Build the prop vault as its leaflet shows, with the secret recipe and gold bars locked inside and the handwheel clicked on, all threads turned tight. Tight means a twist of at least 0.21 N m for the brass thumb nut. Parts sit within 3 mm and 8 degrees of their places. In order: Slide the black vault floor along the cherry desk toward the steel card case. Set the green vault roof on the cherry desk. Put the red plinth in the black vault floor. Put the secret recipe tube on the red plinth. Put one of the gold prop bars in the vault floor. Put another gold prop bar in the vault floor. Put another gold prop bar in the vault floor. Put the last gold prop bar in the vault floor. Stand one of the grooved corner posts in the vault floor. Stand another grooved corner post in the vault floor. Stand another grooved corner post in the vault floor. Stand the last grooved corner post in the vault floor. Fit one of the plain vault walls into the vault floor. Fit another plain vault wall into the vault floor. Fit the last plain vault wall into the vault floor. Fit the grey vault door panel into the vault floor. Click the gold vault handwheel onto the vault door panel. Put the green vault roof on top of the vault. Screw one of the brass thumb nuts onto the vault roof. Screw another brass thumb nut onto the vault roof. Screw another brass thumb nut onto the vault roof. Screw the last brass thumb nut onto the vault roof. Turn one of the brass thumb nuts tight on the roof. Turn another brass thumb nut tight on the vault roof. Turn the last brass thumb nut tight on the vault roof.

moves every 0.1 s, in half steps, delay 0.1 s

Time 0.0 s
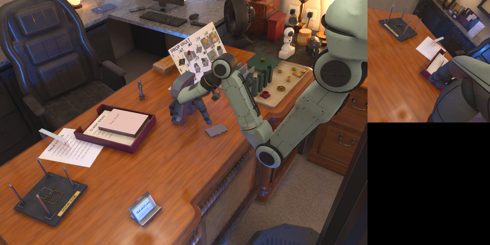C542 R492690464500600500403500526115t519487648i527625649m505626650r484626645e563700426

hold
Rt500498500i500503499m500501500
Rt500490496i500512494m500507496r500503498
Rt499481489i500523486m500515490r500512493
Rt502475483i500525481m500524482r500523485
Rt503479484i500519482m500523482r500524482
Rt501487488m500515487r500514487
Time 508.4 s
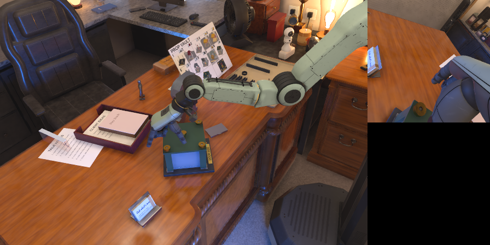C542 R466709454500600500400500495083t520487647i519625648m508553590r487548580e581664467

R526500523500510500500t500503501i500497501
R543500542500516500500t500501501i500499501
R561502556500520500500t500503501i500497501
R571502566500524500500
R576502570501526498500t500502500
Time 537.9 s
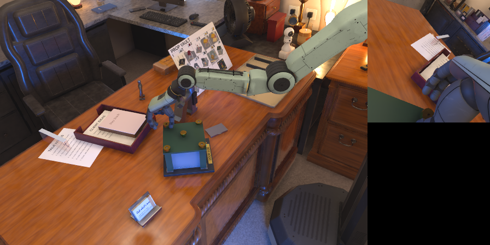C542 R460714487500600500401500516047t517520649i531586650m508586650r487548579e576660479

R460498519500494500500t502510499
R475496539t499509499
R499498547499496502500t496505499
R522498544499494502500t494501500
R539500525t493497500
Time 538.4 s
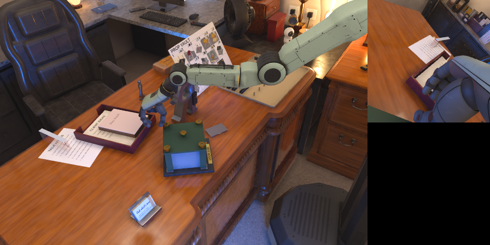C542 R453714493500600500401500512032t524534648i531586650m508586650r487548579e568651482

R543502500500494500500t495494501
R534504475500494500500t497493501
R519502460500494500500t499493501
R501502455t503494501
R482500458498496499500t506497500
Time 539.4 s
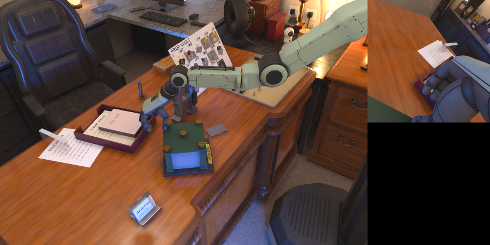C542 R453715486501600500400501504042t526524649i531586650m508586650r487548579e569652480

R517498548t493504499
R537502529500496500500t493499500
R545502506500494500500t494495501
R536502481500494500500t497494501
R522502464500494500500t500493501
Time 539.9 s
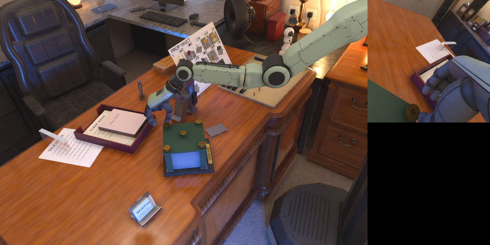C542 R459714493500600500400500500034t516532648i531586650m508586650r487548579e573657485

R503502456t503493501
R487502457500496500500t506497501
R469498469500496500500t508502501
R456498485500496500500t507507500
R456496510500496500500t504510500
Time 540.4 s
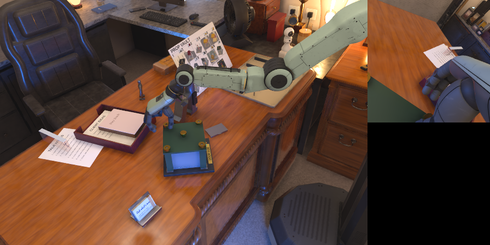C542 R459715485500600500400500496048t518518649i531586650m508586650r487548579e574657481

R467496532500494500500t500510499
R489496546t497508499
R512498550499496502500t493503499
R532500533499496502500t492499500
R543502509500494500500t493494500
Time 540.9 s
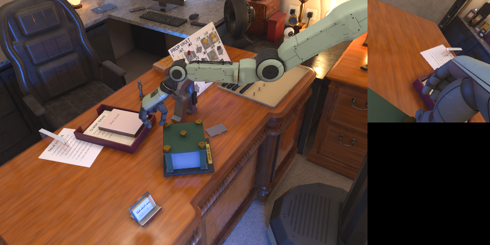C542 R454714492500600500400500492032t522535648i531586650m508586650r487548579e567650485

R540502485500494500500t496492501
R529502468500494500500t500490501
R509502457t503492502
R490502456500496500500t506496501
R471500466500494500500t507500501
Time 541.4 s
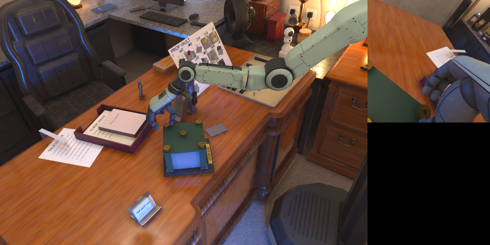C542 R461714487500600500401500487045t513521649i531586650m508586650r487548579e576659484

R458500482t507505500
R456498506500496500500t504509499
R462498527t500511499
R484496546499496502500t496510499
R508498552499494502500t493505499
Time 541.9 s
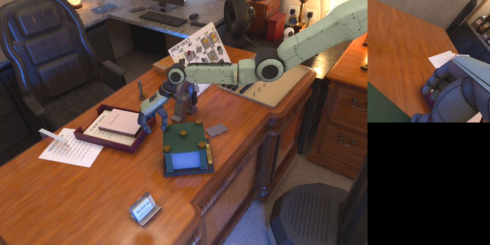C542 R452715486501600500401501484039t527528649i531586650m508586650r487548579e566648483

R530500537t492500500
R542502516500496500500t494495501
R540502490500494500500t496492501
R531502469500494500500t499491501
R514502457500494500500t502494501
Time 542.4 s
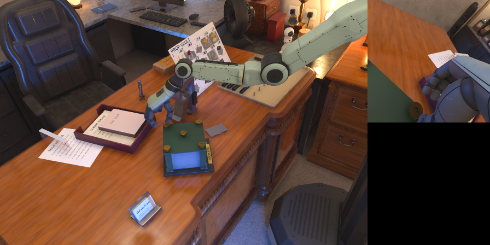C542 R460714491500600500402500479037t514529648i531586650m508586650r487548579e572655487

R495500454t506497501
R474500463501496498500t508502501
R460498478500496500500t506506500
R453498502499496502500t503510499
R459498526499496502500t500511499
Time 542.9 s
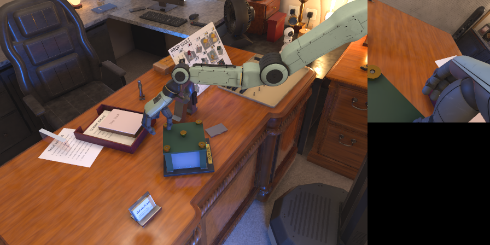C542 R457715482500600500403500475048t522518650i531586650m508586650r487548579e570653483

R482498545500496500500t497507499
R505498550500494500500t495503500
R527500538t494498500
R541500517499496502500t495494501
R544502494500494500500t499494500
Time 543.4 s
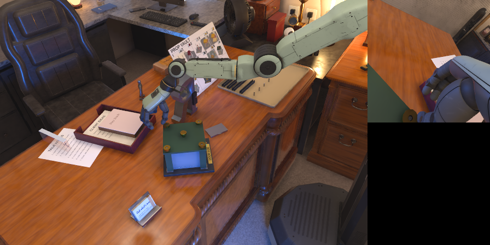C542 R456714491500600500404500471032t518534648i531586650m508586650r487548579e566647488

R544504481t501492501
R533502481500498500500t504495501
R519502494
R508500502t502500500
hold
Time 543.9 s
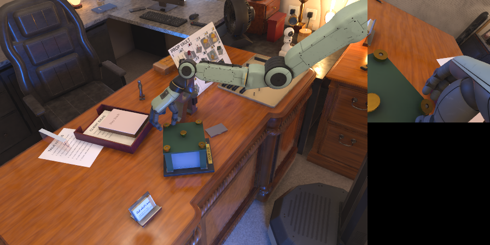C542 R464715488499600500405500469041t519525649i531586650m508586650r487548579e576659486

Rt500501500
Rt500502500i500499500m500498500
Rt500505500i500495500m500495500
Rt500505500
Rt500505500i500495500m500495500
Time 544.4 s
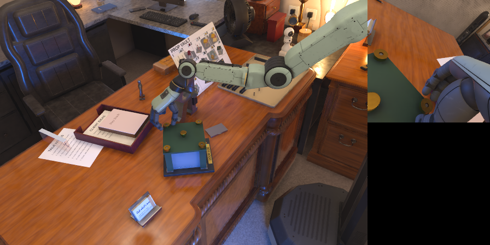C542 R464715489500600500405500469035t520529649i531583650m508583650r487548579e576659486

Rt500504500i500495500m500495500
Rt500504500i500495500m500495500
Rt500504500i500495500m500495500
Rt500505500i500495500m500495500
Rt499500500i500495500m500495500
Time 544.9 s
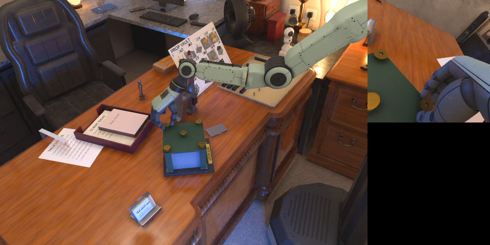C542 R464715489500600500405500469022t520534649i531575650m508576650r487548579e576659487

Ri500498500m500500499
Rt500512497i499496498m500495497r500500499
Rt502524493i498491497m500491496r500500496
Rt503531489i498487495m499486494
Rt503526491i498488496m499488495r500500496
Rt501520494i498491497m499490496r500500497
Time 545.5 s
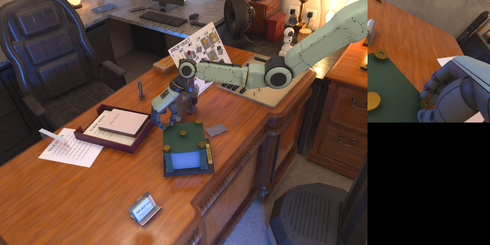C542 R465715489500600500405500469017t520537648i531573650m508574649r487548576e576659486

Ri498491497m500490496r500500497
Rt501523493i498489497m500489496r500501497
Rt501520494i499490497m500490496r500501497
R499500502500510500500i499491497r500501497
R500500500500524500500r500501497
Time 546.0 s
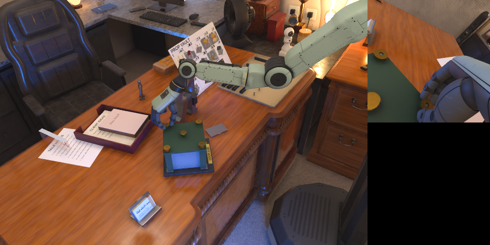C542 R465715489500600500405500470018t520536649i531573650m508574650r487549571e576659486

R500500500500532500500t501522493i498490497m500489496
R499500502500534500500t502520494i498491497m500490496r500501498
R499500502500536500500t504520494i498492497r500502498
R499500502500536500500m499489496
R499500502502530501500
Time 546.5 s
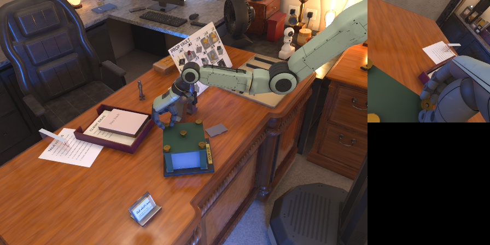C542 R465715489500600499400500497017t517537648i531572650m508574650r487551568e579663482

R501500503503524499500t507524493i498491497m499487495
R500500504501514498500t509526491i498489496m499487494
R498500504500506500500t510528490i497488495m499486493
Ri497488496
Rm500487494
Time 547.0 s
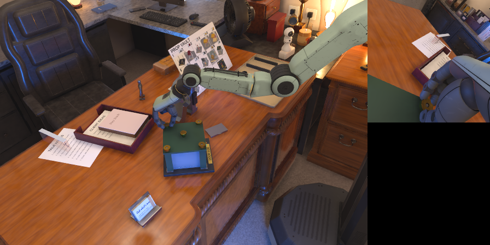C542 R465715489500600500401500515015t515538648i531571649m507573649r487552567e580664480

Rt508521493i498491497m500490496
Rt503507499i499497499m500497499
Rt500499500i500500499m499500500
Ri500501500m500501500
Ri500501500
R500500500t500500499i500501500m500502500
Rt500498500i499503500m500503500
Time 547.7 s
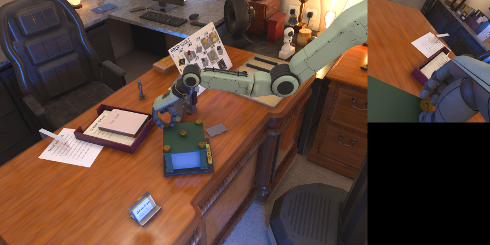C542 R464715489500600500401500515019t515535648i532573649m507574650r487552567e580664480

Rt501494500i499507500m500507500r500498504
Rt503494500i499509500m501507500r500497507
Rt504496500i500506500r500497509
Rt503499500r500499507
Rr500500505
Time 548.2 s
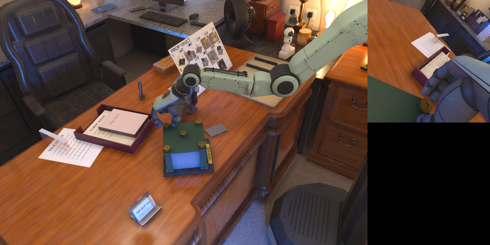C542 R464715489500600500401500515034t518529648i531583649m508582650r487549575e580664480

R500500500500498500500m500501500r500500503
R500500500500488500500
R502500501500476500500i500501500m500501500r500500501
R502500501500470500500r500500501
R500500500500466500500t500499500m500501500
